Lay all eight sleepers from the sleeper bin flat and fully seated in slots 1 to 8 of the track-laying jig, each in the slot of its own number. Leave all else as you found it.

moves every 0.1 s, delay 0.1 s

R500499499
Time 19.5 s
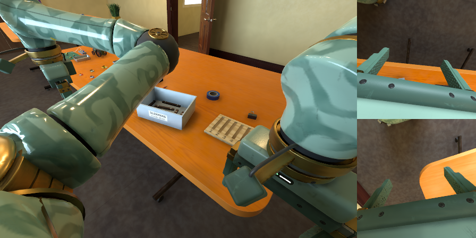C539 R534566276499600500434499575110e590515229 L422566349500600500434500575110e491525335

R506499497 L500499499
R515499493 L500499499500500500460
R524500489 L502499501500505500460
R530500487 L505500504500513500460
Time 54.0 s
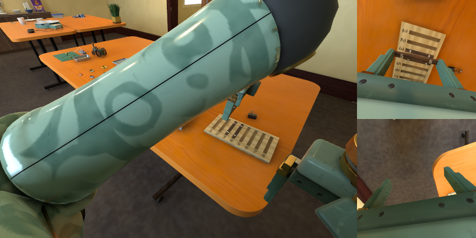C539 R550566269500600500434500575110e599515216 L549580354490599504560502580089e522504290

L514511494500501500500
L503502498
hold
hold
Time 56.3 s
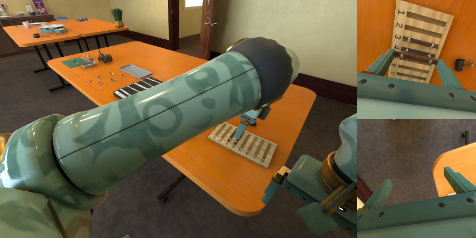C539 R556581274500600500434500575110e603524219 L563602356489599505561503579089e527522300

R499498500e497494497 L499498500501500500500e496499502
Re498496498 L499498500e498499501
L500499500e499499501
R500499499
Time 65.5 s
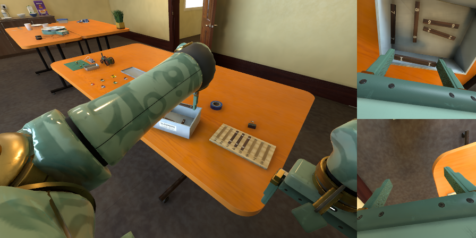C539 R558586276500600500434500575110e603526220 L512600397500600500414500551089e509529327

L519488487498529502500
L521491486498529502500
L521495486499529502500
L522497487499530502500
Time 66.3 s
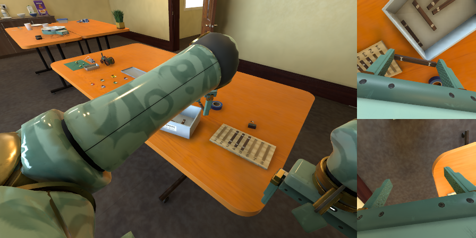C539 R558586276500600500434500575110e603526220 L529596385493600500482499598089e516523318

L519510487500529502500
L518511488501529502500
L518513487501529502500
L518513487501529502500e507499489
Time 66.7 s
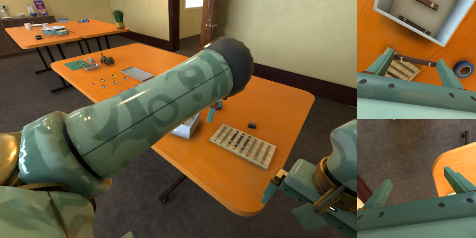C539 R558586276500600500434500575110e603526220 L537601380491600504525498597089e521524313

L518514487501528502500
L519516487501523501500
L519518487501517501500
L515518490501509500500
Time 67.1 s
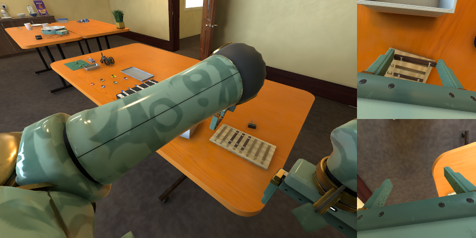C539 R558586276500600500434500575110e603526220 L545608374491599509558498581089e524525308

L509516493
L504510496
hold
hold
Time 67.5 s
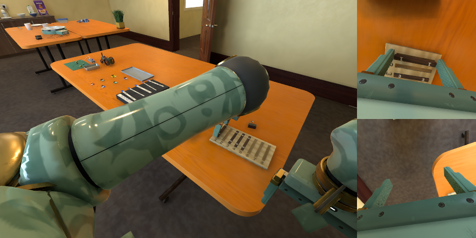C539 R558586276500600500434500575110e603526220 L549613372492599510562497578089e526529306

hold
L501502501
L502505501500500499500
L501506501
L500504500
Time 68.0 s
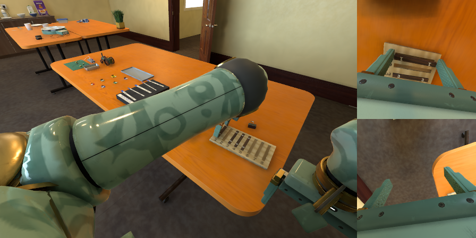C539 R558586276500600500434500575110e603526220 L549614372492599510562497578089e526530307

L499502499
L499501498499500500500
L499501499496500498500
L500502499494500495500e496504509
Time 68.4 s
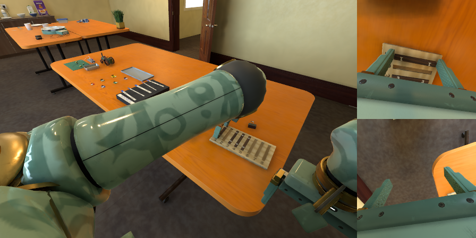C539 R558586276500600500434500575110e603526220 L549616372493599509562497578089e525531307

L500502500493500493500
L500502500494500493500
L499501500
L499500500499500498500
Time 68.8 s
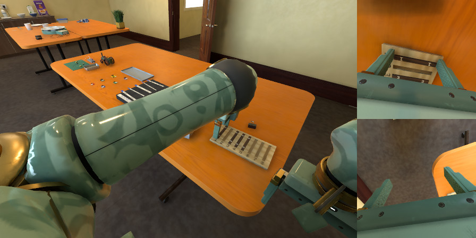C539 R558586276500600500434500575110e603526220 L549617372500600500562500579089e523531312

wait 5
L499500500
hold
hold
L499500500500500500510
L499500500500500500506
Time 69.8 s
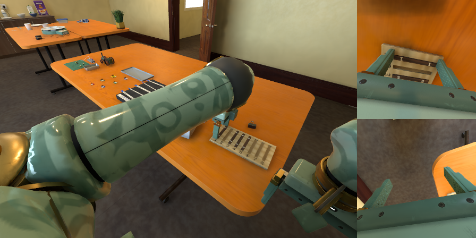C539 R558586276500600500434500575110e603526220 L549617372502600499562499579089e522531312

hold
hold
L498494500e503500496
L495482501e504494494
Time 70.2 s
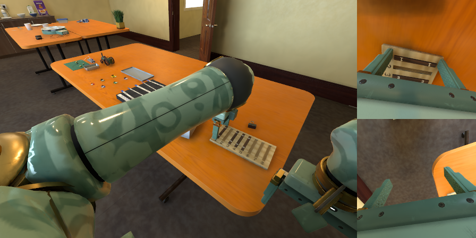C539 R558586276500600500434500575110e603526220 L549617372502600499562499579095e522531312

L490472504501504500460e501484495
L481468507501511501460e497478498
L476471508501519502460
L475474509502524503460
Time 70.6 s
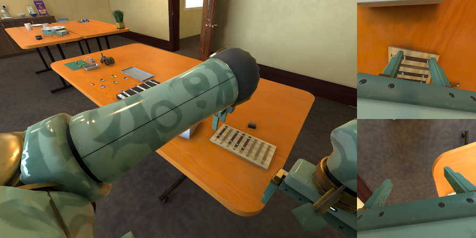C539 R558586276500600500434500575110e603526220 L545608374502600500567499574055e523526310

L475478509502527503466
L473482510502529502500e494484500
L471488511503528502500
L470494512503528502500e494491503
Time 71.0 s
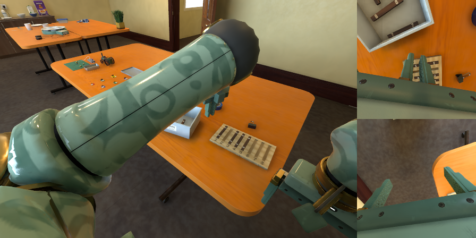C539 R558586276500600500434500575110e603526220 L534598378499600503590499543013e520517311

L469498512503529501500e491490506
L468501512503529500500e492494507
L469503511503528500500e492496508
L471503511503526500500e491496508
